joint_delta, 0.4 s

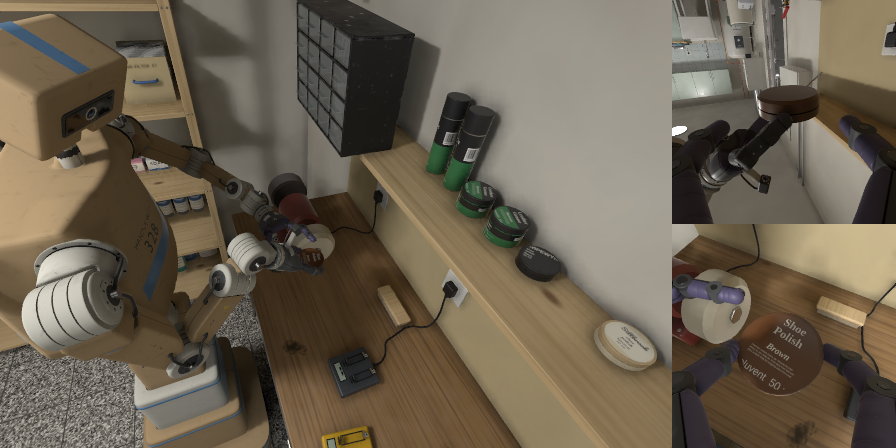R joints 11 -8 -19 130 1 -95 84, 444 -108 279, 68 30 -67, 41 -91 1, 69, tips 0 -46 146, 0 39 146. L joints 40 29 -69 95 -7 13 -45, 423 -45 273, 29 -96 0, 96 29 1, 99, tips 0 58 146, 0 -58 146. Torso joints 704. Camera 246 -656 958, 32 66 -68, 92 -38 7

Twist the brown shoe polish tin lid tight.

R499499501499501501498486t500517498i500474495 L491489500485511501494499t500500500
